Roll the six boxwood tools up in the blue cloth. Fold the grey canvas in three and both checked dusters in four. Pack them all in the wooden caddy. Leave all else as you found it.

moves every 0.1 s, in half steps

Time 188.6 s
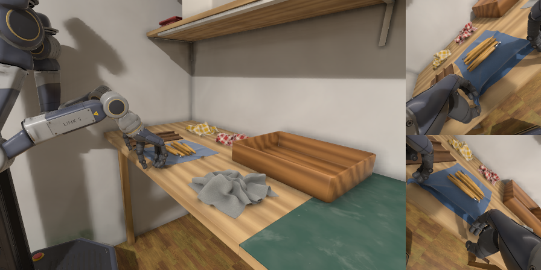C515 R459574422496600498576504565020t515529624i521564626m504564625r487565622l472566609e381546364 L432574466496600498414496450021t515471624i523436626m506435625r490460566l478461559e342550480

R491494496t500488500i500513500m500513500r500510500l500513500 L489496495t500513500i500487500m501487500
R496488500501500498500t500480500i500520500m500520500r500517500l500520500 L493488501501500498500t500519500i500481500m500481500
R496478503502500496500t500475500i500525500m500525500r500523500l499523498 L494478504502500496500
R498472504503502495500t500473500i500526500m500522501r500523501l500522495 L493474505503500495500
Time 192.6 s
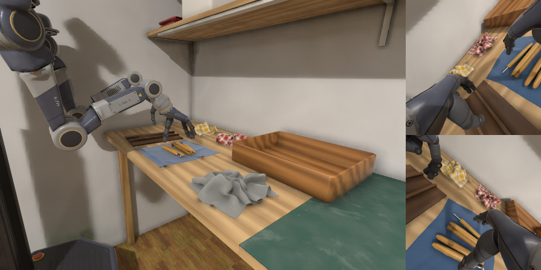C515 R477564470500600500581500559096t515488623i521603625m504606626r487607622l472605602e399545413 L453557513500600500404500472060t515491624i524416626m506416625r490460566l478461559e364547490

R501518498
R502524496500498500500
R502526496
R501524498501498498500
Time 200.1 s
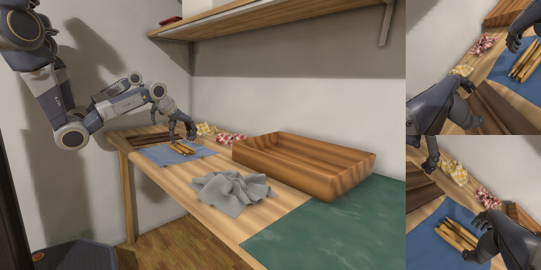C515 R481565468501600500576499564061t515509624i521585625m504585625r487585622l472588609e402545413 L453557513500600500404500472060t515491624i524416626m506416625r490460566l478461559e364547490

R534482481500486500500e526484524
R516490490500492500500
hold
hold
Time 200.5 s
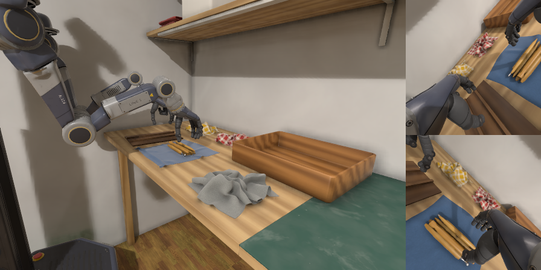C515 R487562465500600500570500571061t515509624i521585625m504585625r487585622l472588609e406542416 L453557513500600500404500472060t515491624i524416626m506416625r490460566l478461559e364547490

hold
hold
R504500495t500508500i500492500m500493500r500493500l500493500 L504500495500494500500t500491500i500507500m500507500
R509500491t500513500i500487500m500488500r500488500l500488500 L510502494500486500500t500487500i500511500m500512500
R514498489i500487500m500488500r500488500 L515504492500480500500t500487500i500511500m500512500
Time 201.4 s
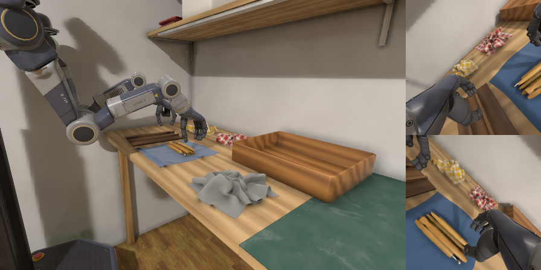C515 R492562461500600500570500572038t515521624i521574625m504574625r487571622l472573609e409541418 L459559510501600500414501448034t515477624i524428625m506428625r490460565l479461559e368546489

R524498483500498500500t500503500i500496500m500495500 L524506487500466500500t500499500i500501500m500501500r500500501e527490504
R527498482t500504500i500499500m500499500 L525506485501466498500t500491499i500504499m500503499r500500498l500500499
R527498482t500509499i500497500m500499500 L524506487500464500500t500499500i500502500m500501500r499500500l499500500
R526498484t500501500i500500501 L527506486500464500500t500495499i500505499m500504499r500500498l500500499
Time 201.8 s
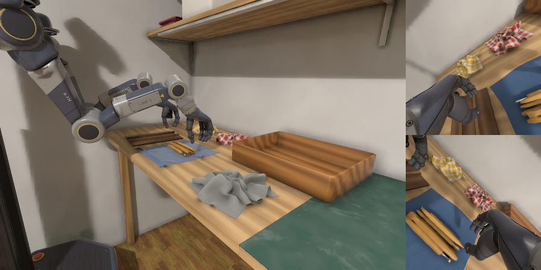C515 R498562458500600500569500572030t515526624i521570625m504570625r487570622l472572609e413539419 L464560508500600500431500428025t515472624i524432625m506431625r490460565l479461559e375543489

R527498482500498500500t500505499i500497500m500497500 L527506486500464500500t500504501i500499501m500499501r500500501l500500501
R527498482t500496500i499500500m500499500 L527506486500464500500i500498500
R526498484501498498500t500497501i500500499 L526508488501464498500
R526498484i500501500m500501500 L524508487501464498500i500499500
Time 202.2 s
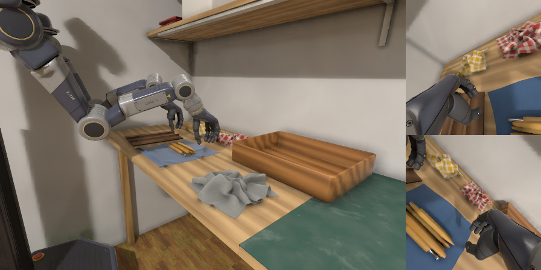C515 R505562454500600500568500573028t515526624i521569625m504568625r487570622l472572609e418538419 L471562505501600501454501411029t515475625i524431625m506431625r490460566l479461559e384539486

R524496483 L522508486500466500500
R521496484500498500500 L521508488500470500500
R520498485 L520508490500472500500
R520498487 L518508491500474500500
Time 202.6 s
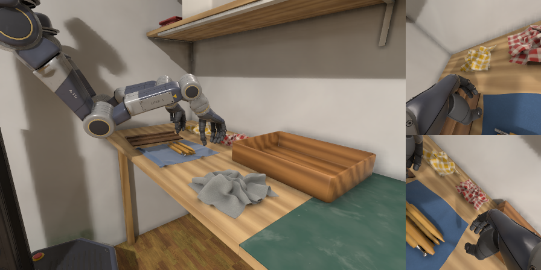C515 R510562450500600500567500574030t515524625i521569625m504569625r487570622l472572609e423535419 L476564503500600501476501403030t515476625i524431626m506431625r490460566l479461560e393533483

R516498490 L515508492500476500500
R513496491 L514508494500480500500
R510498494 L512508495500484500500
R507498495500498500500 L506510496501488498500
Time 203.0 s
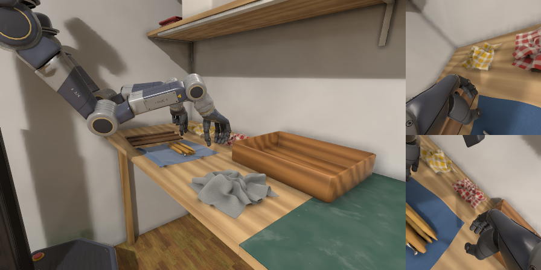C515 R514562448500600500567500574030t515524625i521569625m504569625r487570622l472572609e426534419 L479567501500600501492501400030t515476625i524431626m506431625r490460566l479461560e399527480

R503498495 L502510496501492498500
R499498497 L499512497
L500512500
L497516501
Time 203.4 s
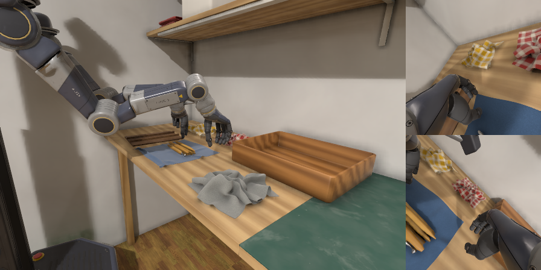C515 R514562448500600500567500575030t515524625i521569625m504569625r487570622l472572609e426534419 L480570501500600502496502400030t515476625i524431626m506431625r490460566l479461560e400526480

L497516501
L497518501
L498518499
L498514499
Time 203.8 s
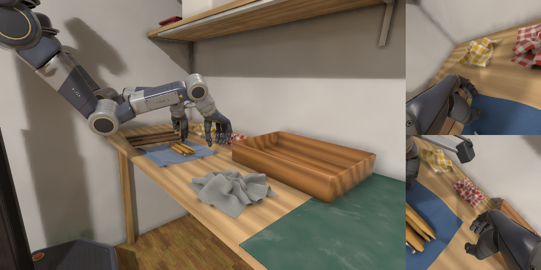C515 R514562448500600500567500575030t515524625i521569625m504569625r487570622l472572609e426534419 L480573501500600501496501400030t515476625i524431626m506431625r490460566l479461560e400526479

L497510501
hold
hold
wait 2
R497498501
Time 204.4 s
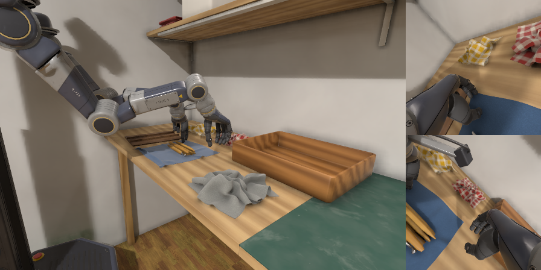C515 R514562448500600500567500575030t515524625i521569625m504569625r487570622l472572609e426534419 L480575501500600501496501400030t515476625i524431626m506431625r490460566l479461560e400526479

L496500503
hold
R499498502
Lt499499499
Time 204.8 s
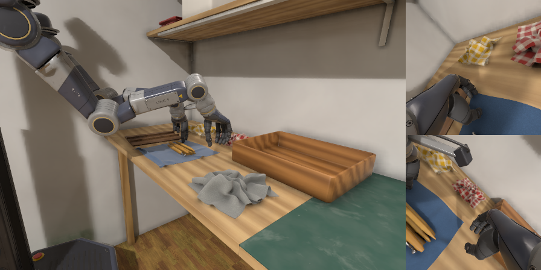C515 R514562448500600500567500575030t515524625i521569625m504569625r487570622l472572609e426534419 L480575501500600501496501400031t515476625i524431626m506431625r490460566l479461560e400526480

hold
Lt499496500i500503500m500503500
L496498498t500496500i500505500m500505500
L497498496i500505500m500505500
L498498495t500496500i500506500m500505500
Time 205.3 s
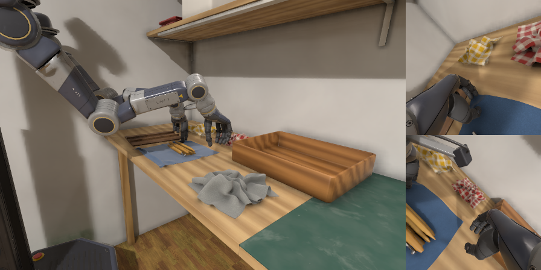C515 R514562448500600500567500575030t515524625i521569625m504569625r487570622l472572609e426534419 L480575501500600501496501400023t515472624i524435626m506435625r490460566l479461560e399527479

L497498492t500496500i500506500m500505500
L497498492t500496500i500506500m500505500
L497500492t500496500i500506500m500505500
L497500492t500496500i500506500m500505500
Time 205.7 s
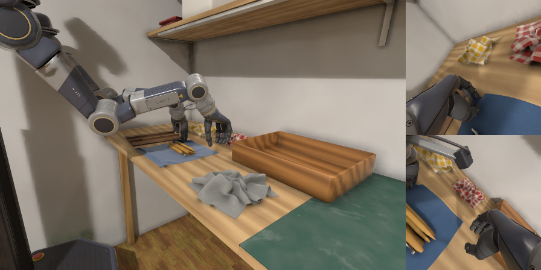C515 R514562448500600500567500575030t515524625i521569625m504569625r487570622l472572609e426534419 L480575499500600502496502400012t515468624i524442626m506441626r490460566l479461560e399526479

L497498492t500496500i500506500m500505500
Lt500496500i500506500m500505500
L497500496t500496500i500506499m500506500
Lt500496500i500507498m500506499
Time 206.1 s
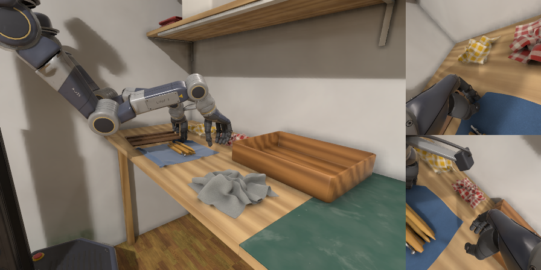C515 R514562448500600500567500575030t515524625i521569625m504569625r487570622l472572609e426534419 L480575498500600502496502400000t515463624i524449626m506447626r490460566l479461560e400526478

Lt500495500m500506500
Lt500495500m500505500
Lt500497499i499501500m500502499
Lt501488496i498505498m500505496r500500499l500500499
Lt502482494i497508497m499509495r500500497l500500497
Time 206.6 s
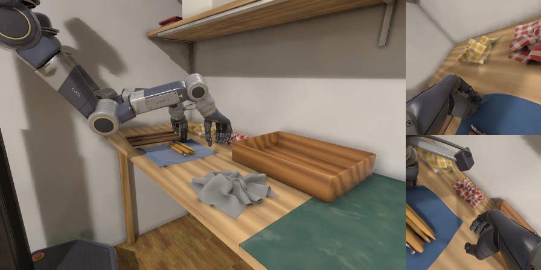C515 R514562448500600500567500575030t515524625i521569625m504569625r487570622l472572609e426534419 L480575498500600502496502400000t515463625i525451625m506450626r490460566l479461560e400526478

Lt502479492i496510496m499510495l501500497
Lr500500497
Lr500500497l501499498
Ll500500498
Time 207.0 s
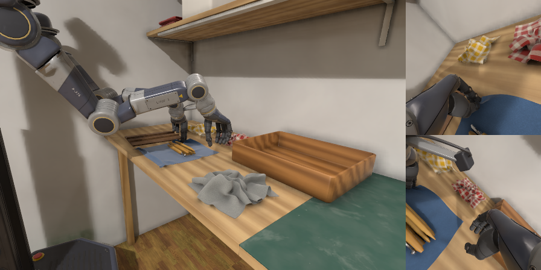C515 R514562448500600500567500575030t515524625i521569625m504569625r487570622l472572609e426534419 L480575498500600501496501400000t514462625i523451625m507451626r490460562l479460556e400526478

Lr500500497l500500498
Lr500500497l500500498
R497498501 L497498501500506500500l500499498
R496500503500502500500 L497498501500516500500r500499497l500499498
L497496501500522500500l500499498
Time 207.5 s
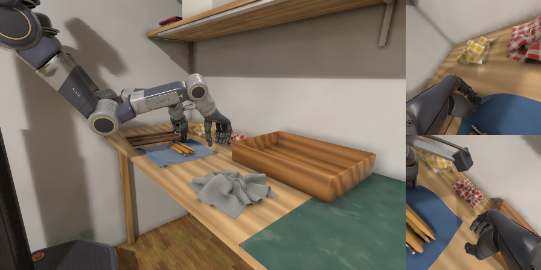C515 R514562448500600500567500574030t515524625i521569625m504569625r487570622l472572609e426534419 L480575498500600501490501401000t514462625i523451625m507451626r490460558l479459553e398528479

R496500503 L496494498500524500500
R496500503500502500500 L496494500500528500500r499499499l500499499
L497494501500530500500
R499500502499502497500 L497494501501532498500r500498499
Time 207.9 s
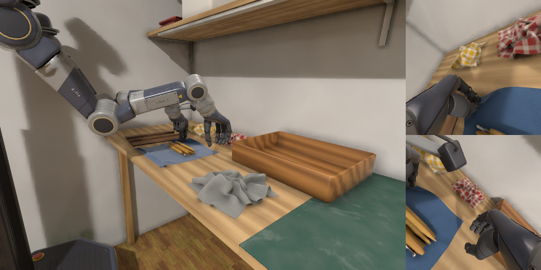C515 R514562449499600500568500573030t515524625i521569625m504569625r487570622l472572609e426534419 L480574498500600501470501405000t514462625i523451625m507451626r490459556l478458551e393533481

R498502504499504497500 L497494501501534498500
R497502505500504500500 L497496501500534500500
L497494501500534500500
R498502504500502500500 L496494500498536499500
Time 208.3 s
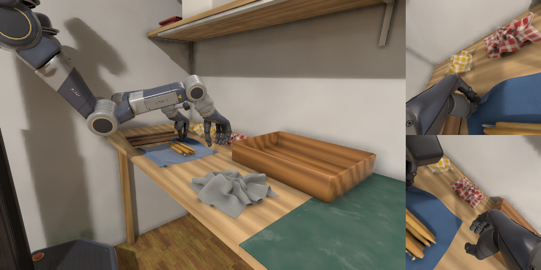C515 R514563450500600500570500572030t515524625i521569625m504569625r487570622l472572609e425534420 L479573498501600501446501416000t514462625i523452625m507451626r490457556l478458551e387537484

R496502503500504500500 L497494501500534500500
R496502505500504500500 L497496501500532500500
R497500505500504500500 L497496501500532500500
R497502505500504500500 L498496499500528500500
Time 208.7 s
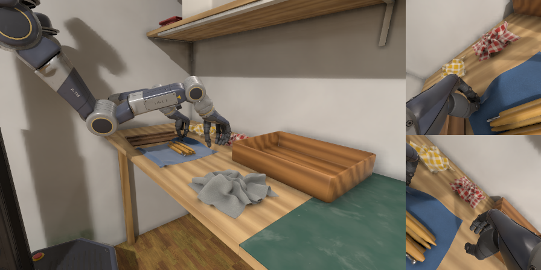C515 R514564451500600500571500570030t515524625i521569625m504569625r487570622l472572609e424534420 L479573498501600501429501430000t514462625i523452625m507451626r490457556l478458551e382540486

R498502504 L498494499499524497500
R498502504500504500500 L496496498499522497500
R497502505500506500500 L497496501500518500500
R497502505500506500500 L497498501500512500500
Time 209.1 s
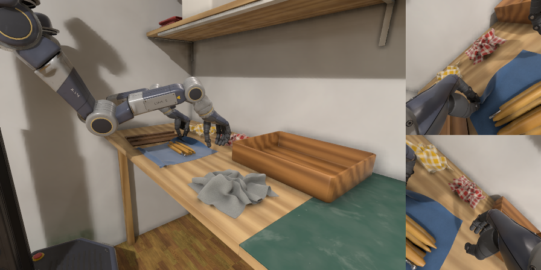C515 R514564452500600500574500567030t515524625i521569625m504569625r487570622l472572609e424534420 L479572498501600501416501446000t514462625i523452625m507451626r490457556l478458551e380541488

R497502505501506498500 L497498501500506500500
R497502505501508498500 L498498499500504500500
R497504507500510500500e493498510
R498504508500514500500
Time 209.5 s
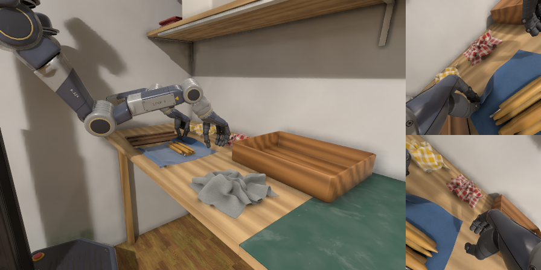C515 R514565453500600500578500563030t515524625i521569625m504569625r487570622l472572609e422535421 L479572498501600501414501449000t514462625i523452625m507451626r490457556l478458551e380541488

R497504510500520500500
R496506509500524500500
R497506512501526498500
R497506512501530498500
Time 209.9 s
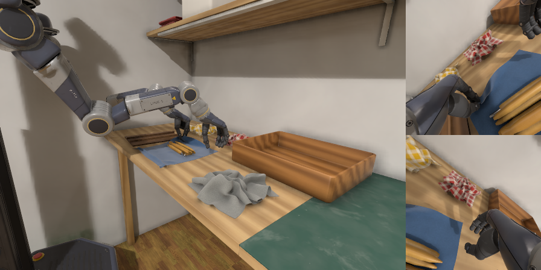C515 R514567456500600501588499548030t515524625i521569625m504569625r487570622l472572609e419535423 L479572498501600501414501449000t514462625i523452625m507451626r490457556l478458551e380541488

R496508513500532500500
R496508513498532499500
R496508513498532499500
R497508514500532500500
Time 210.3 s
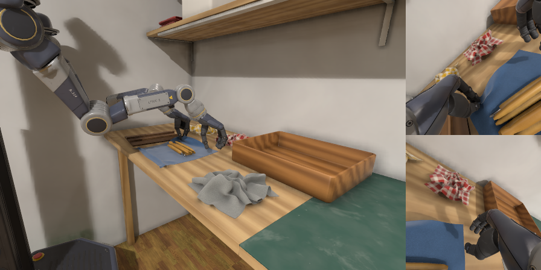C515 R513569458501600500597499525030t515524625i521569625m504569625r487570622l472572609e416535425 L479572498501600501414501449000t514462625i523452625m507451626r490457556l478458551e380541488

R498506513501532498500
R497506512501530498500
R496506509500528500500
R496506509500526500500
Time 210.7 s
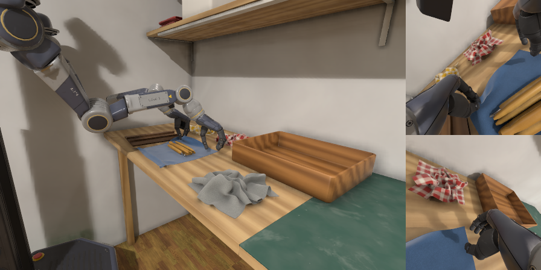C515 R513571461501600500600499502030t515524625i521569625m504569625r487570622l472572609e415533428 L479572498501600501414501449000t514462625i523452625m507451626r490457556l478458551e380541488

R498504508500524500500
R499504506500518500500
R497502505500514500500
hold
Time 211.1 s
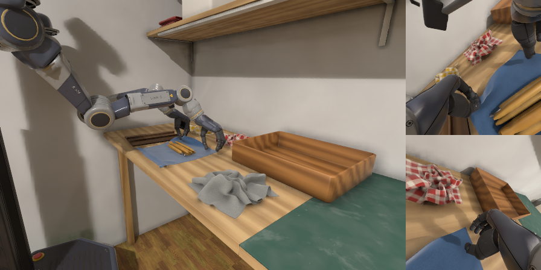C515 R513572463501600500599499487030t515524625i521569625m504569625r487570622l472572609e416531430 L479572498501600501414501449000t514462625i523452625m507451626r490457556l478458551e380541488

hold
hold
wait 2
R499500497
hold
